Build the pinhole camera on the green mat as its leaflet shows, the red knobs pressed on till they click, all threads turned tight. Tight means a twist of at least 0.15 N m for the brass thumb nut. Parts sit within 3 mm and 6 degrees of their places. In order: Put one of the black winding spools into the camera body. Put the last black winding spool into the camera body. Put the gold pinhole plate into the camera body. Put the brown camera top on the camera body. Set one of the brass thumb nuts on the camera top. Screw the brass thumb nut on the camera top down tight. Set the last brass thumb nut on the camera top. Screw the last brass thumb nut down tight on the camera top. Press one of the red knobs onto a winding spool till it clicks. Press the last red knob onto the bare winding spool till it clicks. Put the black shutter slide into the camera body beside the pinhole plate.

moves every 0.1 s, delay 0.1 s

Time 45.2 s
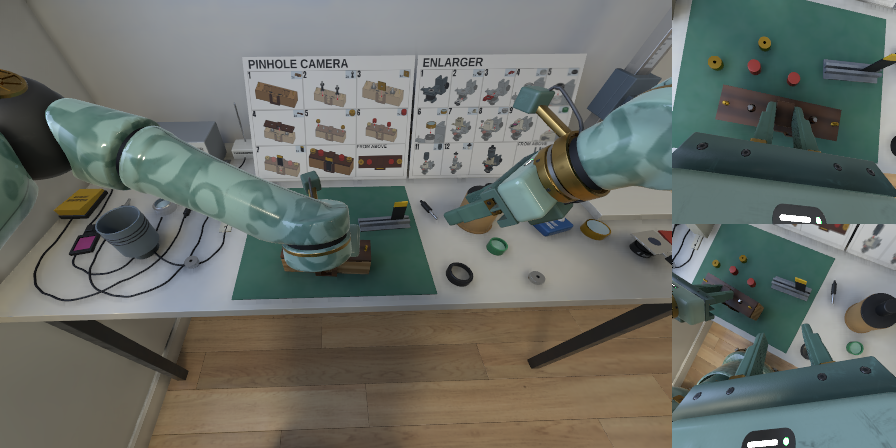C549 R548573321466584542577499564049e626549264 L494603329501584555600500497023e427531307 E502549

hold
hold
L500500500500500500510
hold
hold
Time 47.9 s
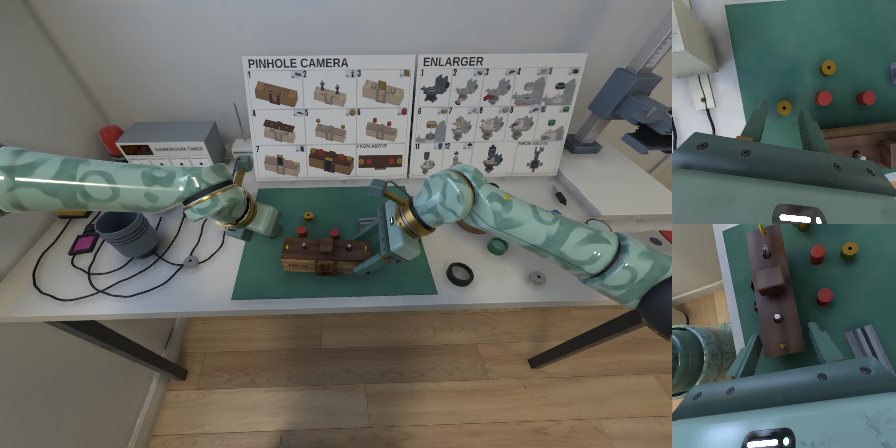C549 R511611325440580503505500600066e602571281 L462610345514588545595501469042e393536293 E502549

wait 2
L501505501500500499497
L503510504501500499494
L503513504
L501511503
L500507501
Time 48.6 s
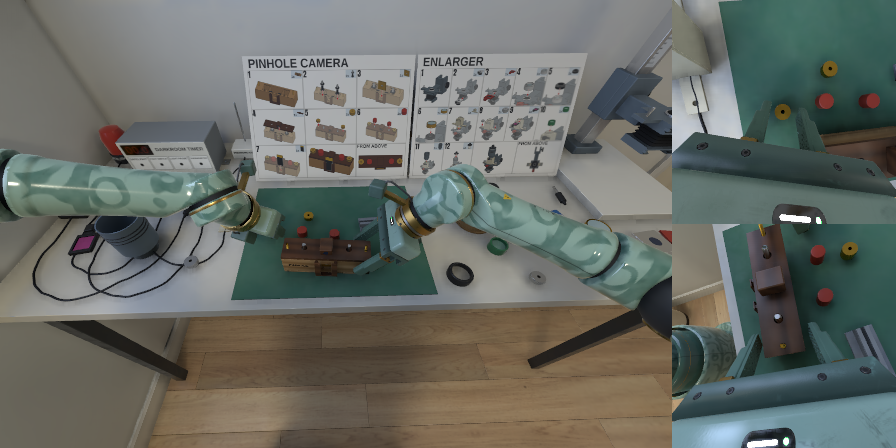C549 R511611325440580503505500600066e602571281 L463615346515588545595500469036e394539294 E502549

hold
hold
L500499499500501500464
hold
L500499500500500500500
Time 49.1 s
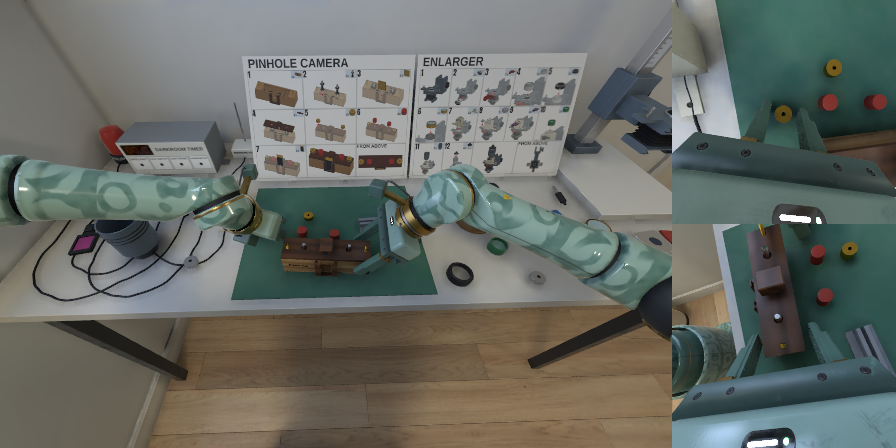C549 R511611325440580503505500600066e602571281 L463616347515588545595500468021e394540294 E502549

hold
hold
hold
L500493499
L500486499
L500477500
